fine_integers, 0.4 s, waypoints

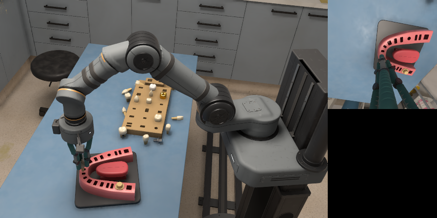R 635 5 955, 0 0 -100, -62 -79 0, 17. Base. Camera 505 818 1869, -13 -76 -64, -99 12 5
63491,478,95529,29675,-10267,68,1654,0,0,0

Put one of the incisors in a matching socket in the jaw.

63388,543,94662,29966,-9510,-60,0,1,-1,0
